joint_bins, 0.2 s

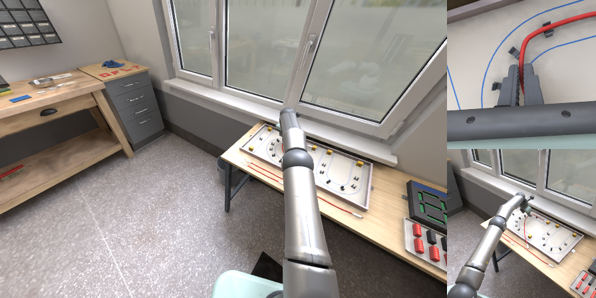R joints -4 72 -9 27 -6 59 40, 856 -23 46, 37 -21 -91, -56 -82 -4, 5. Torso joints 350. Base. Camera 13 170 658, 72 17 -67, 23 -97 0

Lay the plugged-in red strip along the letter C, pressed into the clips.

124 134 117 119 132 126 188 14 128 128 128 128
